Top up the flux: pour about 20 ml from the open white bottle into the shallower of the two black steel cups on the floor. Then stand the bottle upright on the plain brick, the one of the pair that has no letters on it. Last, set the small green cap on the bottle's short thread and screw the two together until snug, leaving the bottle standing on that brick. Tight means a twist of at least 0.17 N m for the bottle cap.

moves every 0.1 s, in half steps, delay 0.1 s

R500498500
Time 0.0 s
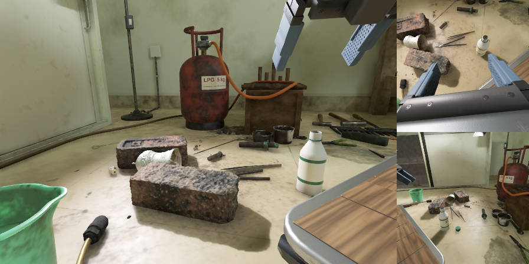C516 R541501336499572570600496506094e629440308

R503498503502502501500
R507500508504506502500
R523508528508514501500
R541522556514522502500
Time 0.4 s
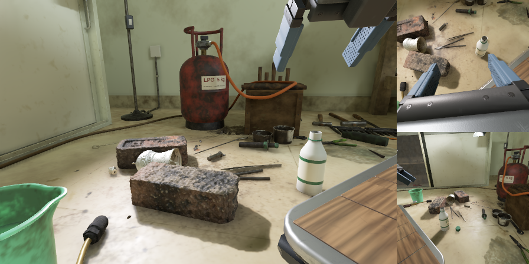C516 R542501338501570571600496502094e629440308

R552534574516526503500
R556540580514528502500
R555546582513526501500
R552552580511526500500
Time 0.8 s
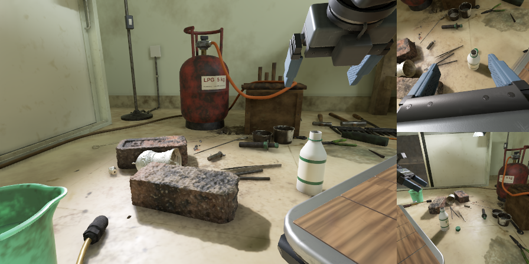C516 R553510354515563577598499482094e629440306

R544554568509524500500
R535556553507522499500
R522548534504516500500
R512534517502510501500
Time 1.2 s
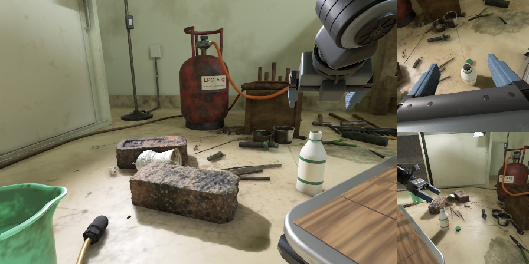C516 R562522368528558577594500466094e623442307

R505518504500504500500
hold
R498498499500500500500
hold
hold
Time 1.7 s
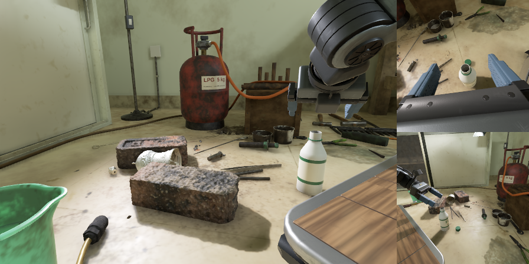C516 R562526369530557576593500463094e620444308

hold
hold
R501496498
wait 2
R500498500
R501506503
R502520505
R505540509
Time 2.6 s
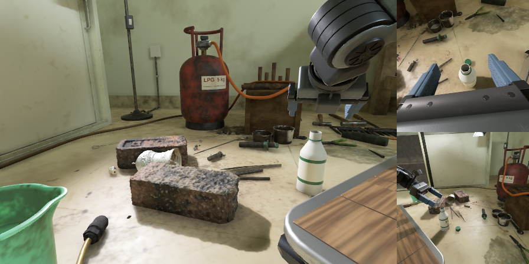C516 R562526369530557576593500463094e619444308

R506558511500500500497
R505570513
R506576511500500500489
R505576509
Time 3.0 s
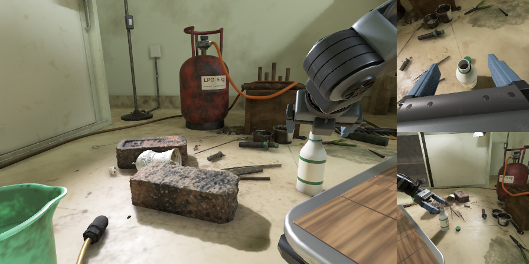C516 R563538371530557576593500463094e613446310

R502568505499500502485
R499552502
R500536500
R500522500
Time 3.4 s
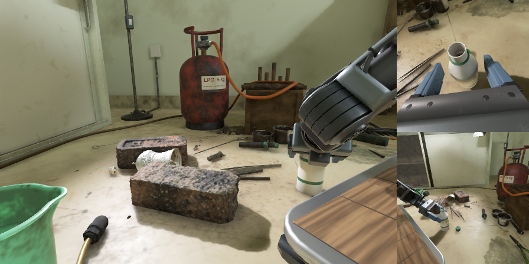C516 R564553373530557576593500463079e601449315

R500512500500500500500
R500504500
hold
hold
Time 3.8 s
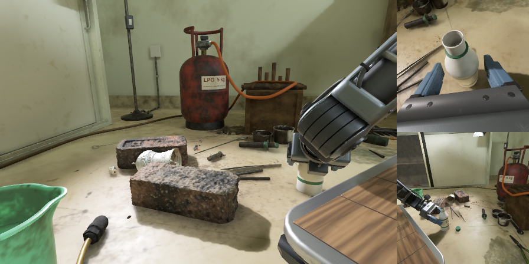C516 R564557373530557576593500463079e597450317

R502498501500500500487
R504498502500500500471
hold
hold
hold
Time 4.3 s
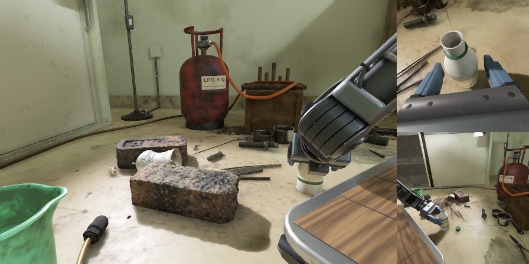C516 R564557373530557576593500463075e598450317

hold
hold
hold
hold
R501486503500500500494
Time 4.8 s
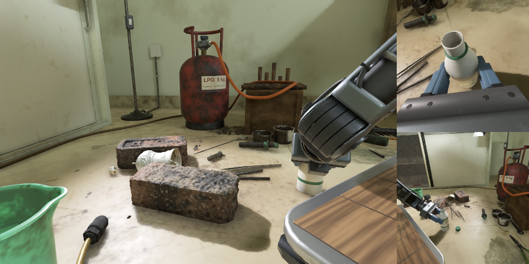C516 R564557373530557576593500463054e598450317

R500472504
R498452514498502504500
R496436529499504508500
R492436556498508514500
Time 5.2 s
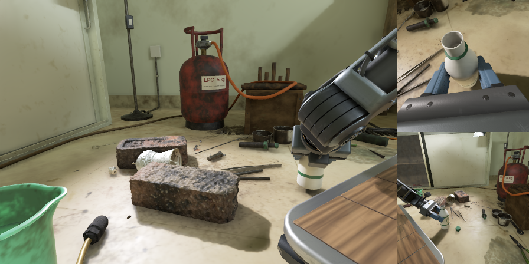C516 R564552374530558576593501463054e603449314

R488446580496512518500
R486460595495514520500
R483474602495512522500
R480484603495512522500
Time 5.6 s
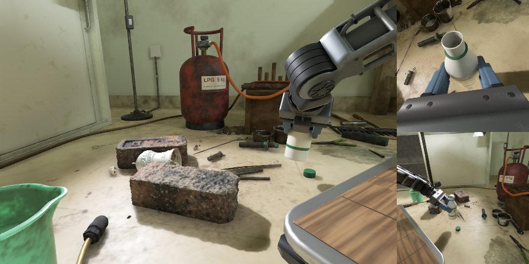C516 R562541390529565571589510455054e608448313

R480490603495512522500
R480492603495512522500
R479494605495512522500
R477494604496512524500
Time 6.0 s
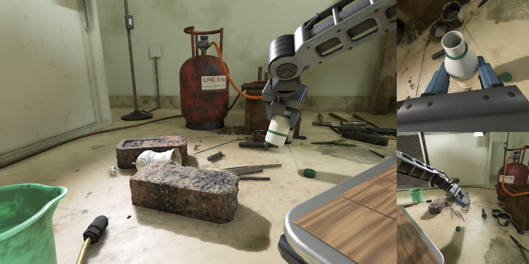C516 R558539413524572565582522446054e598450319

R475496603496512524500
R475496603494512524500
R474496602493512525500
R474496602493512525500
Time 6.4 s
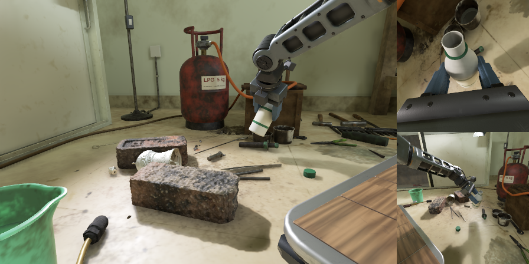C516 R553539435516578560571533438054e582450331

R474494602492514527500
R472494597491514529500
R474496587493512530500
R479500565495512526500
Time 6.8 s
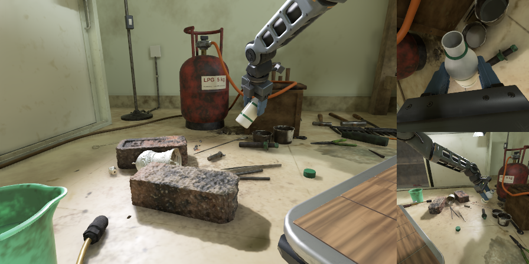C516 R547539457506584554557542429054e567444351

R485502544495510520500
R490502522496506514500
R497500507499502508500
R498500499498502504500
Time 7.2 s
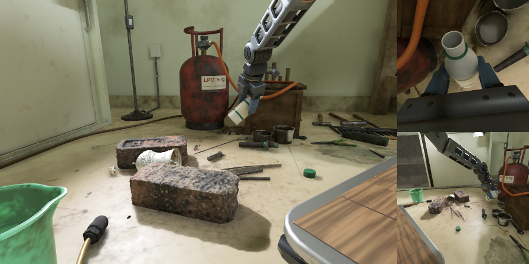C516 R544540468496586551545547424054e563436367

hold
hold
hold
R496498498501500507500
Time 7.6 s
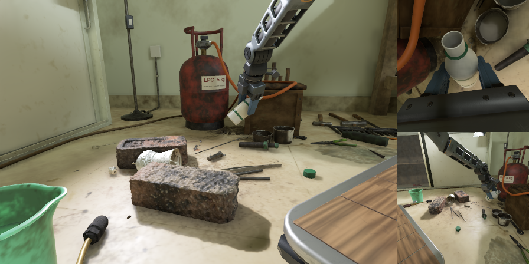C516 R543540468496586550544547423054e563436368

R491500500501500512500
R485504500500498520500
R478504499498498528500
R477504496499500532500
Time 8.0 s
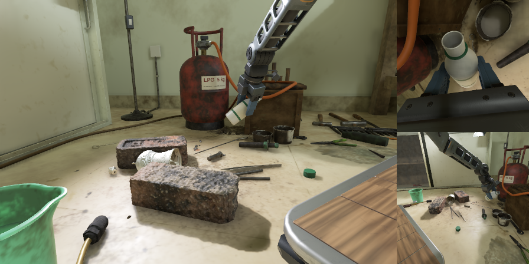C516 R542542468488586550540550424054e565436369

R479502497499500532500
R483494499499500532500
R485482500499500530500
R487478499501500527500
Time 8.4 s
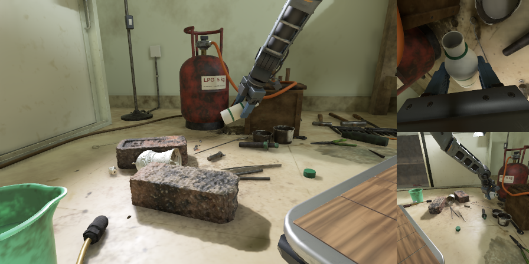C516 R537543468469581549528557423054e568434373

R494480499500500524500
R496484498499500522500
R496484498499500517500
R498486499500500515500
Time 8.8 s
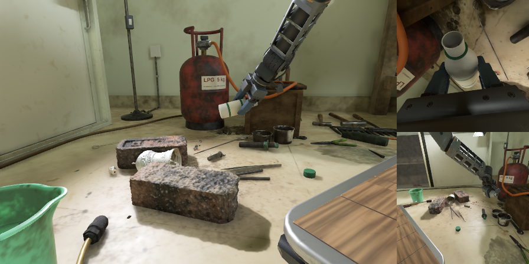C516 R536539468455575549517561422054e571435372

R500486500500498515500
R500488500499500513500
R500490500500500509500
R500492500
